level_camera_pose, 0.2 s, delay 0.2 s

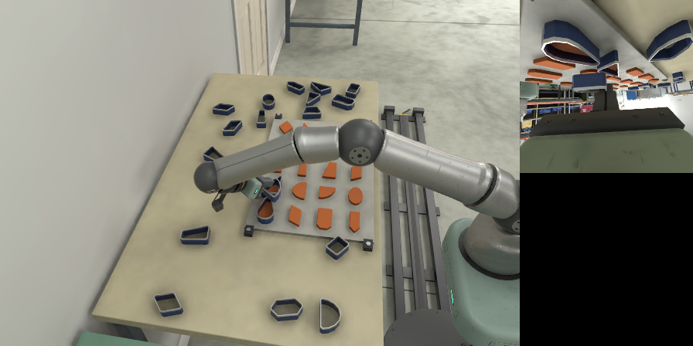R -18 833 833, 61 61 51, -63 0 77, 1. Base. Camera 915, -3 69 72, 100 5 0
R496708458561561551437500577001 B500500500

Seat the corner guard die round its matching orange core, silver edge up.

R511708462574561529463500593000
